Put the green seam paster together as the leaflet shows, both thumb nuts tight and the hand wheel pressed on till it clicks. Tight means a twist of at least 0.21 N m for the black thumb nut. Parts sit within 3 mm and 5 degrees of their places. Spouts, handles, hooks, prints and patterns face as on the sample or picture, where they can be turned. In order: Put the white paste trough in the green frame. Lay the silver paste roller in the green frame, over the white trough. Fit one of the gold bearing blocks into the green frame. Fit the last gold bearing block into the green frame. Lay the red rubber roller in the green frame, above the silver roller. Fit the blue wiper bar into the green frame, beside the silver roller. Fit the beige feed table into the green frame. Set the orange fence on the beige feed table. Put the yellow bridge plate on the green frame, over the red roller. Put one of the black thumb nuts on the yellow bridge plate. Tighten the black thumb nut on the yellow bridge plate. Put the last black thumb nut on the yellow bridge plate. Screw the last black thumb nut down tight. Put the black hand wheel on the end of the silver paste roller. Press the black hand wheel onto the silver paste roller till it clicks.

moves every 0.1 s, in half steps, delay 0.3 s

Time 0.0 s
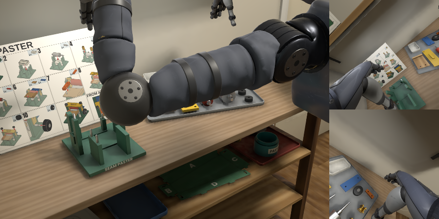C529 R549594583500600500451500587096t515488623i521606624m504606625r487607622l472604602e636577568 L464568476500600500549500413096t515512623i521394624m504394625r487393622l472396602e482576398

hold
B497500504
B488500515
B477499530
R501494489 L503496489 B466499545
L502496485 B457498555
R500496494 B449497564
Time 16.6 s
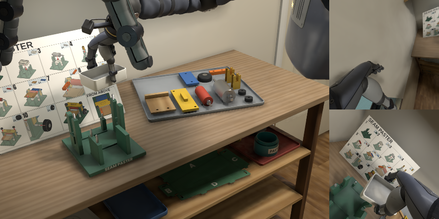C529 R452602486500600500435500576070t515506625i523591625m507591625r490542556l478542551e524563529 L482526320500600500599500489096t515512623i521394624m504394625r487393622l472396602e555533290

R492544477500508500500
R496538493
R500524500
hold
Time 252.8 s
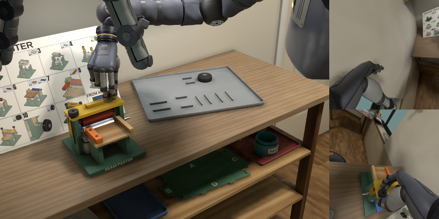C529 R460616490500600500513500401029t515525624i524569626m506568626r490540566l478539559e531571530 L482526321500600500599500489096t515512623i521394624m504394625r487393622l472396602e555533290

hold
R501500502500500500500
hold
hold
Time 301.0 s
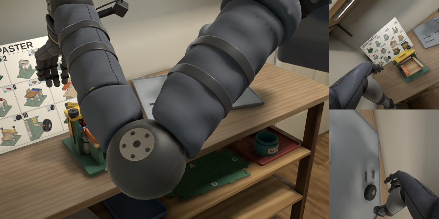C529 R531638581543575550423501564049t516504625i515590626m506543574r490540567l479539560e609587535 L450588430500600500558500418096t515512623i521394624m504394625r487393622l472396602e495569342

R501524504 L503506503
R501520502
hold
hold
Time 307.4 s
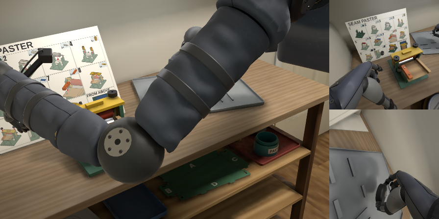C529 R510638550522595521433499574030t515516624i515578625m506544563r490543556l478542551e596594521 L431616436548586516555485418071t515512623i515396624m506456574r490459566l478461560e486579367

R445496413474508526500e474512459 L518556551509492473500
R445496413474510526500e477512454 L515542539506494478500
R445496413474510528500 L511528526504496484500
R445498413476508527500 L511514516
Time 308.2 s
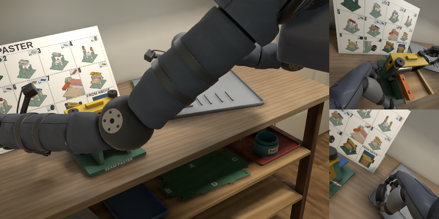C529 R483637507481596481444505583030t515516624i515578625m506544563r490543556l478542551e586600500 L437635453573562529554474420071t515512623i515396624m506456574r490459566l478461560e484583387

R478500465489504511500e491492511
R491498482e494496510
R498498494499500502500e499498504
hold
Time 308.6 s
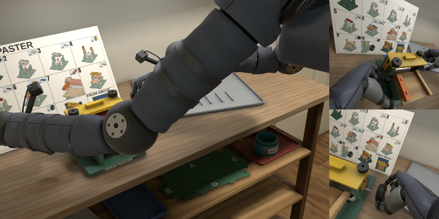C529 R474636495468590471447509585030t517516624i514578625m506544563r490543556l478542551e583599500 L438635454573562529554474420071t515512623i515396624m506456574r490459566l478461560e485584387

hold
hold
Rt500521496
hold
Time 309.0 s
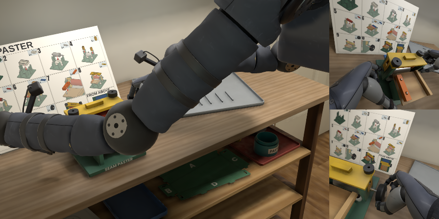C529 R474636494467589470447509585030t517516624i514578625m506544563r490543556l478542551e583598501 L438635454573562529554474420071t515512623i515396624m506456574r490459566l478461560e485584387

R501502502
hold
hold
hold
hold
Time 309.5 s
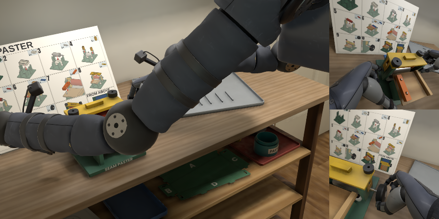C529 R474636494467590470447509585030t516516624i514578625m506544563r490543556l478542551e583598501 L438635454573562529554474420071t515512623i515396624m506456574r490459566l478461560e485584387

R498500501499500502500
R496502499
R493502498499500502500
R493500496
R495498495e494496508
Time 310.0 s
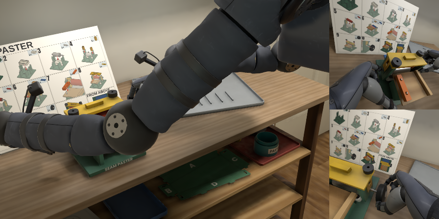C529 R473637494466589470447509584030t515516624i514578625m506544563r490543556l478542551e583598501 L438635454573562529554474420071t515512623i515396624m506456574r490459566l478461560e485584387

R495498495e492492515
R495500497e492492515
R495502497e494492510
R498504499
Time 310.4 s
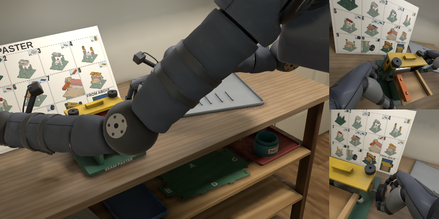C529 R472637493465589469447508584030t515516624i514578625m506544563r490543556l478542551e582597502 L438635454573562529554474420071t515512623i515396624m506456574r490459566l478461560e485584387

R498504499
R500504500
R500506500497500503500
R502508501491500513500
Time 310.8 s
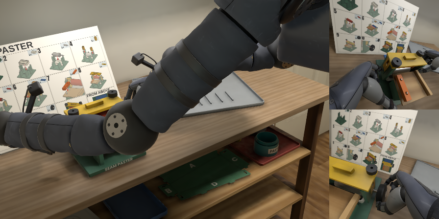C529 R471637493465589469447508584030t515516624i514578625m506544563r490543556l478542551e581596503 L438635454573562529554474420071t515512623i515396624m506456574r490459566l478461560e485584387

R503508503487500520500
R505508503485500523500
R505508503485500523500
R502508501484500523500
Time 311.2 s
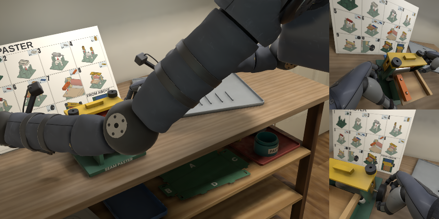C529 R471638493456582463446509584030t516516624i514578625m506544563r490543556l478542551e585598503 L438635454573562529554474420071t515512623i515396624m506456574r490459566l478461560e485584387

R502508501486500518500
R500506500492500510500
R495502497
R493500496t499521496i503480497
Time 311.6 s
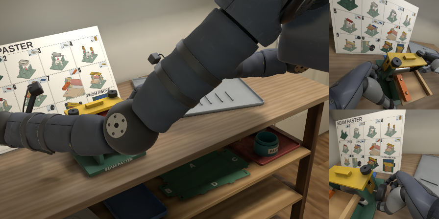C529 R471638493445571455444509583030t516516624i514578625m506544563r490543556l478542551e591601503 L438635454573562529554474420071t515512623i515396624m506456574r490459566l478461560e484584387

R493500496
hold
hold
R500502500
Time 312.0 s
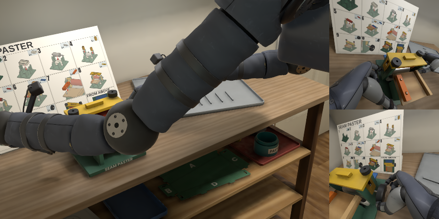C529 R470638492444570455444509583030t514516624i515578625m506544563r490543556l478542551e591601502 L438635454573562529554474420071t515512623i515396624m506456574r490459566l478461560e485584387

hold
Rt501513498i501487498
Rt500502500i500498500
Rt500499500i500501500
Rt500498500i500503500
Rt500497500i500503500
Rt500494500i500506500m500500502r500499501l500499501
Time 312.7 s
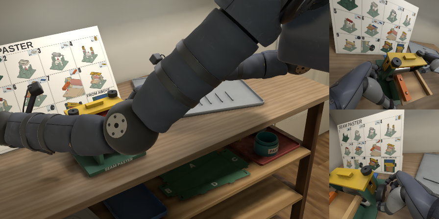C529 R470638492444570455444509583032t514515624i515579626m506544563r490543556l478542551e591601502 L438635454573562529554474420071t515512623i515396624m506456574r490459566l478461560e485584387

Rt500491500i500508500m500499506r500500503
Rt501493500i500506500m500498507r500499505l501498505
Rm500499507r500497505l501499504
Rm500500505r500498506l501498504
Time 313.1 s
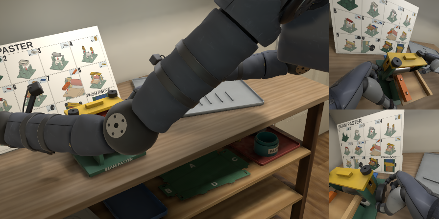C529 R470639492445570455445509583041t514509624i515585626m506544565r490543557l478541552e591601502 L438635454573562529554474420071t515512623i515396624m506456574r490459566l478461560e485584387

R503500503m500501504l500500504
R513500509t500501500l500500504
R524500512r500500502l500500502
R527498509
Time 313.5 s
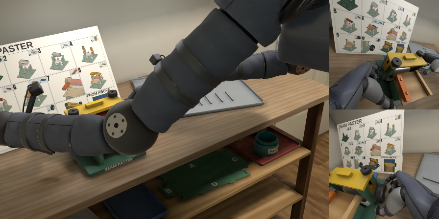C529 R470638492445570455444509583046t515505624i515588626m506543572r490540563l479539556e591601502 L438635454573562529554474420071t515512623i515396624m506456574r490459566l478461560e485584387

R527498499
R523498485e521506501
R518498476
R515498473
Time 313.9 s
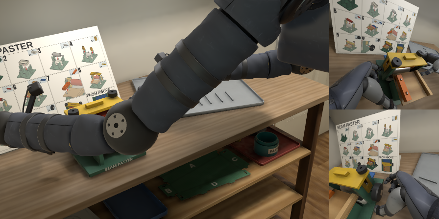C529 R475638494444570455445509583046t515505624i515588626m506544574r490540566l478539559e596602504 L438635454573562529554474420071t515512623i515396624m506456574r490459566l478461560e485584387

R515496473
R515496477l501500501
R512498482
hold
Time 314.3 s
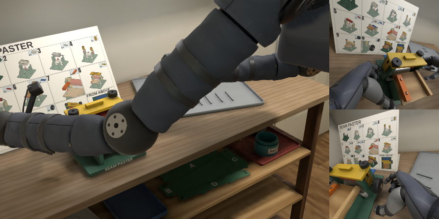C529 R479638489445570455445509583046t515505624i515588626m506544574r490540566l478539559e600604502 L438635454573562529554474420071t515512623i515396624m506456574r490459566l478461560e485584387

hold
hold
R498500499 L502500501
R492498492 L508500506
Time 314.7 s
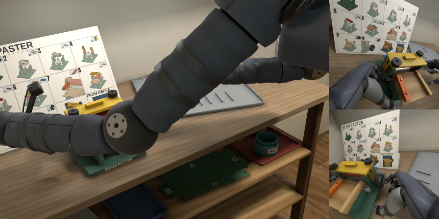C529 R481637486444570455445509583046t515505624i515588626m506544574r490540566l479539560e601605500 L438635454573562529554474420071t515512623i515396624m506456574r490459566l478461560e485584387

R486498487 L513500509
R486498487 L515500510i501498499
R485498483 L516502512i503498500
R483498482 L519504516
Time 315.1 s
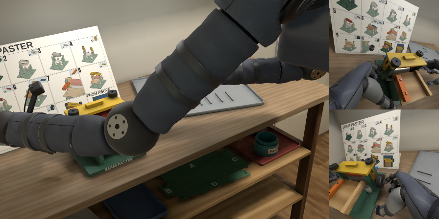C529 R479637485444570456445509583046t515505624i514588625m506544574r490540566l479539560e600604499 L439635454572563529554474420071t515512623i513396624m506456574r490459566l478461560e485585386

R480498481i504499501 L521506517
R477498477i505498501 L524506520
R475498476 L525506522i507500501
R470496473i506497501 L528508526i508501501
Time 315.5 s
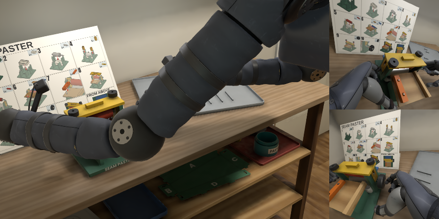C529 R479637484444571458448509585047t515505624i512590625m506544574r490540566l479539560e598605497 L440634455570564531557475422073t515512623i510393623m506456574r490459566l478461560e487586384

R470496473i507495501 L528508528i509502502
R467496472 L528508528i510503502
R467494472i508494502 L529508529i511503503
R467494470i509493503 L529508529i511504503
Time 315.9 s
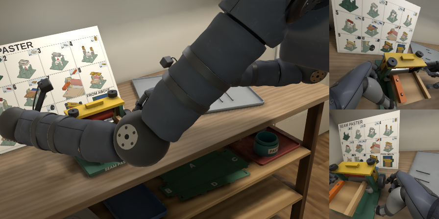C529 R478637483444572460450509586047t515505624i512591624m506544574r490540566l479539560e597605494 L441634455569565532560474424073t515512623i510392622m506456574r490459566l478461560e489587382

R465494470i509492503 L529508529i512505503
Ri510491503 Li513506504
Ri511490502 Li514508504
Ri511489502 Li514509505
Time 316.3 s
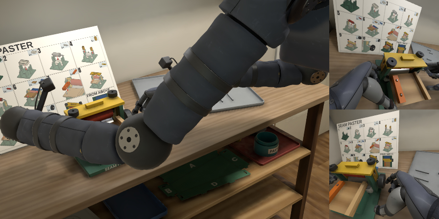C529 R478637483443573461451509587048t515505624i511592624m506544574r490540566l479539560e597605493 L441634455568565533561474425074t515512623i510390621m506456574r490459566l478461560e489588381

Li515510505
R470496475i512489502 L524508527i516511505
R481498484i512489502 L511508518i516511505
R493500498i513488502 L498508507i517512505
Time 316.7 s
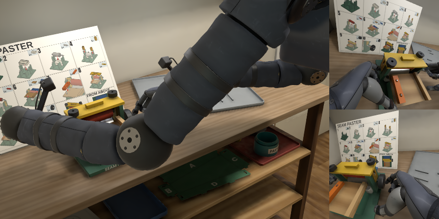C529 R478637483443573461452509587047t515505624i512591625m506544574r490540566l479539560e597605493 L441634455568565533561474425074t515512623i510391622m506456574r490459566l478461560e489588381

R504502507 L488506495i517511505
R514498513i510490501 L486500487i514510504
R522490513i507494500 L494492477i511508503
R531484516i503497500 L507488459i504505501
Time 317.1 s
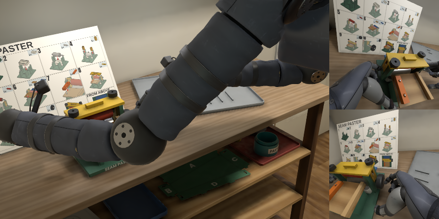C529 R480638486444571458448510585043t515505624i521584627m506544574r490540566l479539560e600605496 L437635454571563531557474422071t515512623i522397625m506456574r490459566l478461560e486585384

R535480522i495507500e532496535 L522486438i500501500
R530480519i492509499e527494532 L531484425i494495499
R520484513i493508499 L533482423i490492498
R512490507i495504499 L530484429i490493497
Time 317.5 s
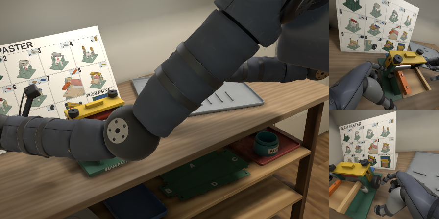C529 R485635489444570455445509583041t515506624i525580627m506544574r490540566l479539560e606605502 L439633445572563529554474420067t515512623i528404627m506456574r490459566l478461560e487585379

Ri497501500 L523490448
L514494469i496497499
Ri499500500
hold
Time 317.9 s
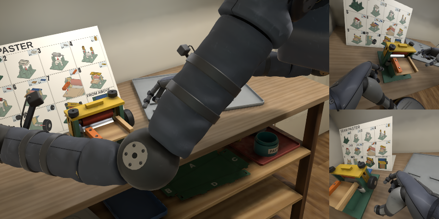C529 R488632491444570455444509583046t515506624i516588626m506544574r490540566l479539560e609604505 L446630430572563529554475420070t515512623i517399625m506456574r490459566l478461560e494585364

L500500500
hold
hold
hold
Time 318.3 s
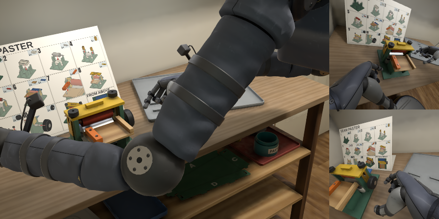C529 R488632491445570455444509583046t515506624i515588626m506544574r490540566l479539560e609604505 L446630429573562529554474420072t515512623i515395624m506456574r490459566l478461560e494585363

hold
hold
hold
hold
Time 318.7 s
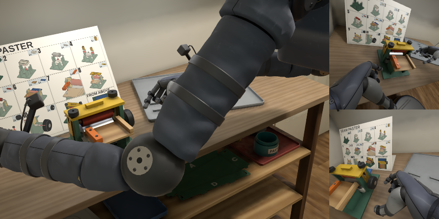C529 R488632491445570455444509583046t515506624i515588626m506544574r490540566l479539560e609604505 L446630429573562529554474420072t515512623i515394624m506456574r490459566l478461560e494585363

hold
hold
hold
hold
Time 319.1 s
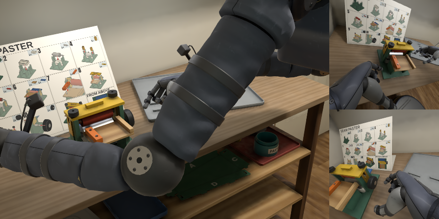C529 R488632491445570455444509583046t515506624i515588626m506544574r490540566l479539560e609604505 L446630429573562529554474420072t515512623i515394624m506456574r490459566l478461560e494585363

hold
hold
hold
hold
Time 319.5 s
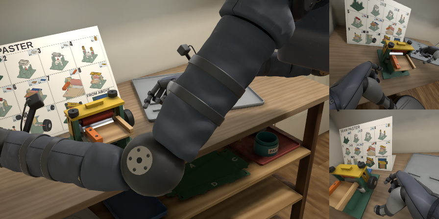C529 R488632491445570455444509583046t515506624i515588626m506544574r490540566l479539560e609604505 L446630429573562529554474420072t515512623i515394624m506456574r490459566l478461560e494585363

done
